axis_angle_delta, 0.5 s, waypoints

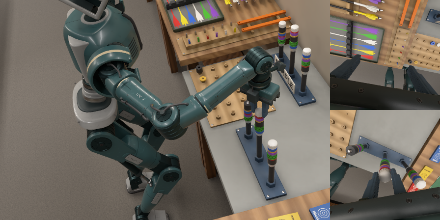R 464 -457 1044, 1 0 -100, 60 -80 0, 27. L 508 303 1176, 0 0 -100, 0 -100 0, 110. Base. Camera 139 -1327 2049, 3 70 -72, 97 -20 -16

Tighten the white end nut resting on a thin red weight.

right position: -0.1 -0.1 0.0; rotation: 0.01 0.01 -1.00 60.9; gripper: 1.5
left position: 0.0 -0.1 0.0
